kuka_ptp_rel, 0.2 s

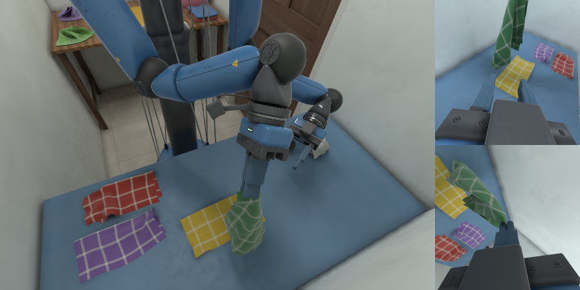R joints -42 26 96 -40 -106 -59, 557 24 1091, 53 -36 -77, 82 1 57, 2. L joints 35 -6 93 67 -93 -94, 446 221 934, 48 -79 -38, -86 -52 0, 44. Torso joints 770. Base. Camera 694 -95 1444, -57 22 -79, 33 94 2

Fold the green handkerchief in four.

R: PTP_REL {A1 -0.83, A2 0.83, A3 -2.57, A4 -3.90, A5 -1.18, A6 -0.04}
R: GRIP(0.4)
L: PTP_REL {A1 -1.44, A2 -2.55, A3 2.13, A4 -0.24, A5 3.25, A6 0.53}
L: GRIP(41.0)
